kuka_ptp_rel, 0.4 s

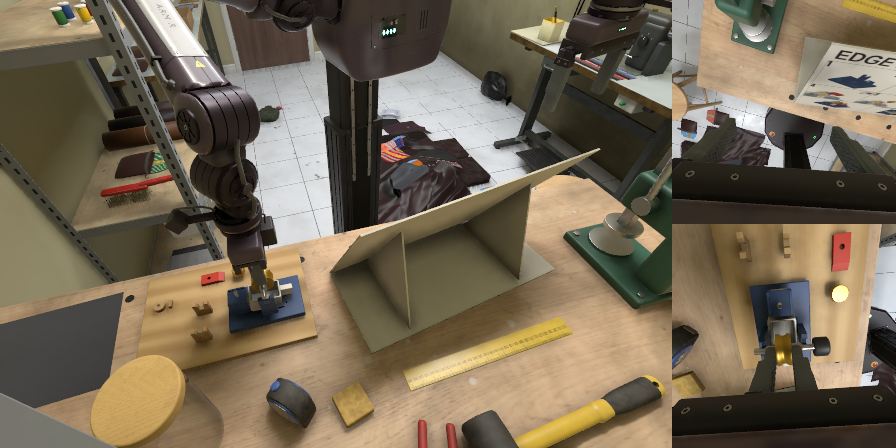R joints -30 115 4 104 -57 14 -142, 406 -464 993, 0 0 -100, -98 21 0, 18. L joints 134 29 -119 105 -76 35 160, 463 129 1185, 0 0 -100, 0 -100 0, 110. Torso joints 821. Base. Camera 799 -479 1466, -65 28 -71, 44 89 -6

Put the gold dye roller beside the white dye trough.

R: PTP_REL {A1 -2.68, A2 -0.01, A3 0.68, A4 -0.57, A5 1.73, A6 -0.71, A7 0.20}
R: GRIP(0.0)
L: PTP_REL {A1 -0.01, A2 -0.05, A3 0.01, A4 -0.03, A5 0.00, A6 0.01, A7 0.02}
